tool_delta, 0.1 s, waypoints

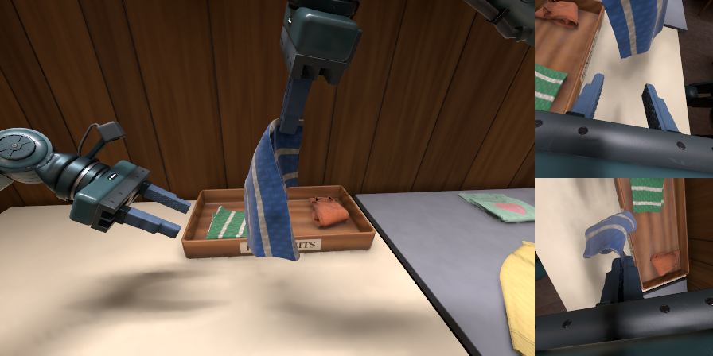R 28 68 287, -17 95 28, -5 -29 96, 2. L -148 223 282, 84 54 6, 7 0 -100, 51. Base. Camera 1211, 0 47 88, 100 0 0

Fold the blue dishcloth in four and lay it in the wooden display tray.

R500500501500501500498 L500500500500500499500 B500500500
